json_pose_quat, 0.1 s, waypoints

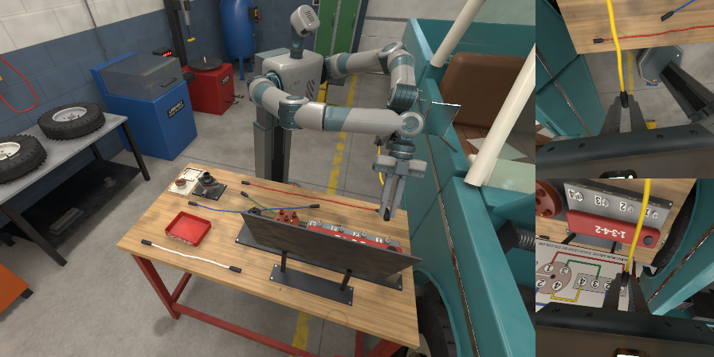R 849 -335 329, 31 -40 -86, 79 61 0, 17. L 608 -25 329, -25 32 -92, -79 -62 0, 17. Base. Camera 1031 -921 915, -59 45 -67, 61 80 0
{"right": {"position": [0.849, -0.335, 0.329], "rotation": [0.235, 0.424, 0.867, -0.114], "gripper": 0.017}, "left": {"position": [0.608, -0.025, 0.329], "rotation": [0.090, -0.880, 0.429, 0.184], "gripper": 0.017}, "base": [0.000, 0.000, 0.000]}

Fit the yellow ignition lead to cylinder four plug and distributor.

{"right": {"position": [0.851, -0.337, 0.327], "rotation": [0.232, 0.428, 0.866, -0.113], "gripper": 0.000}, "left": {"position": [0.610, -0.027, 0.327], "rotation": [0.091, -0.877, 0.433, 0.188], "gripper": 0.000}}
